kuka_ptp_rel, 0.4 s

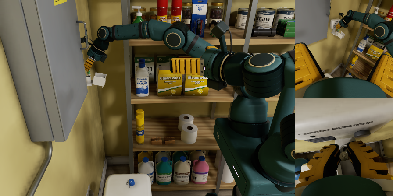R joints 2 51 -36 46 27 49 148, 782 -420 1143, 57 -1 -82, -2 -100 0, 12. L joints -20 -24 -17 136 76 43 71, 388 118 1359, 56 -82 -8, -82 -56 7, 87. Torso joints 149. Camera 515 687 1546, -3 -88 -47, -100 3 0

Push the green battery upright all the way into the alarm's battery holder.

R: PTP_REL {A1 0.78, A2 1.54, A3 0.16, A4 -2.27, A5 0.21, A6 0.55, A7 0.46}
R: GRIP(9.4)
L: GRIP(87.0)
